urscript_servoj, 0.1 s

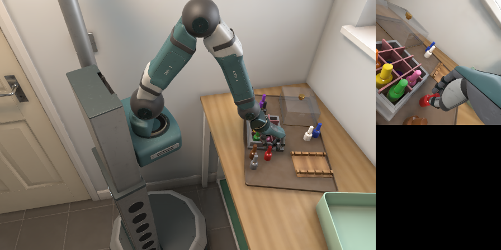R joints 34 25 133 -15 0, 446 -243 80, 0 0 -100, 83 -56 0, 11, tips 16 33 125, 21 57 126, 4 60 126. Torso joints 668. Base. Camera -179 -677 908, 36 61 -71, 85 -52 -2
servoj([0.5954, 0.4333, 2.3279, -0.2643, -0.0036])
rq_move(226)
set_thumb([0.016, 0.033, 0.125])
set_index([0.021, 0.057, 0.126])
set_middle([0.004, 0.060, 0.126])
set_torso([0.668])
set_base([0.000, 0.000, 0.0000])

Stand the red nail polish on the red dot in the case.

servoj([0.5955, 0.4347, 2.3274, -0.2658, -0.0036])
rq_move(255)
set_thumb([0.015, 0.038, 0.125])
set_index([0.021, 0.050, 0.125])
set_middle([0.004, 0.055, 0.126])
set_base([0.000, 0.000, -0.0001])
